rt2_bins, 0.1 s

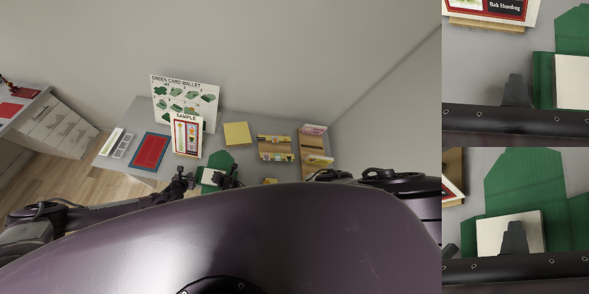R 360 -56 36, 59 12 -80, -35 -85 -39, 0. L 391 102 30, 59 -24 -77, -38 -93 0, 0. Base. Camera 114 -13 823, 46 -10 -88, -20 -98 0

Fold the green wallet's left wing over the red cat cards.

0 127 125 128 128 128 128 255 128 128 128 128 128 128 254 128 128 128
